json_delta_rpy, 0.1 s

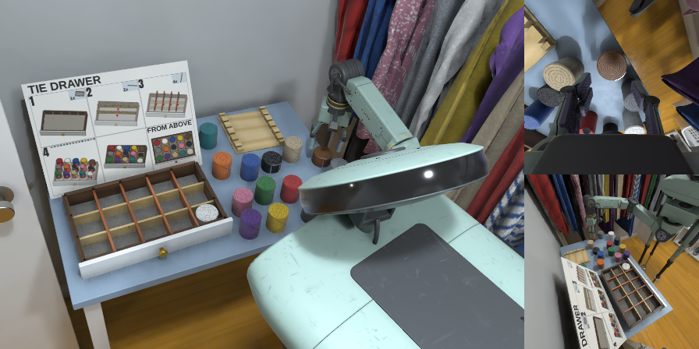R 589 -436 92, 0 0 -100, -76 -65 0, 65. Base. Camera -74 469 1056, 49 -50 -72, -61 -78 12

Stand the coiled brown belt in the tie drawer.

{"arm": {"position": {"x": 0.0, "y": -0.1, "z": -2.1}, "rotation": {"roll": 0.0, "pitch": 0.0, "yaw": 0.3}}}
